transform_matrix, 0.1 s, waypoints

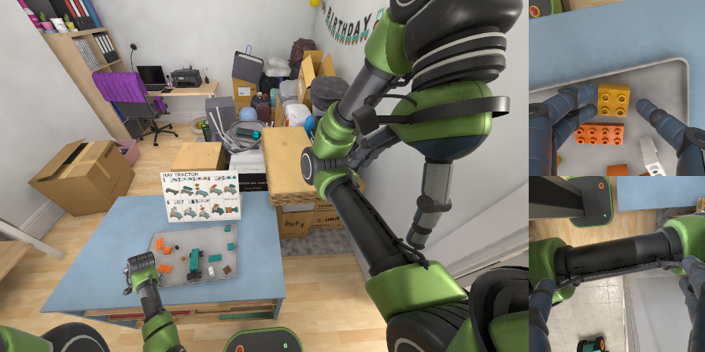R 276 -198 1501, 0 0 -100, 100 0 0, 126, tips 0 -75 146, 12 74 147, -12 74 147. L 400 482 810, 0 0 -100, 28 96 0, 39, tips 0 28 145, 12 -28 146, -12 -28 147. Base. Camera 116 -6 1703, 71 -6 -70, -8 -100 0
right matrix: 0.000 1.000 -0.003 0.276 1.000 0.000 0.000 -0.198 0.000 -0.003 -1.000 1.501; gripper: 0.126; thumb: 0.000 -0.075 0.146; index: 0.012 0.074 0.147; middle: -0.012 0.074 0.147
left matrix: -0.961 0.278 0.002 0.400 0.278 0.961 -0.004 0.482 -0.003 -0.003 -1.000 0.810; gripper: 0.039; thumb: 0.000 0.028 0.145; index: 0.012 -0.028 0.146; middle: -0.012 -0.028 0.147
base: 0.000 0.000 0.000

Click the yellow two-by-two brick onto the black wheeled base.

right matrix: 0.001 1.000 -0.003 0.275 1.000 -0.001 0.000 -0.199 0.000 -0.003 -1.000 1.501
left matrix: -0.962 0.272 -0.004 0.400 0.272 0.962 -0.002 0.481 0.004 -0.003 -1.000 0.805; gripper: 0.031; thumb: 0.000 0.024 0.146; index: 0.012 -0.021 0.147; middle: -0.012 -0.022 0.147
base: 0.000 -0.001 0.000
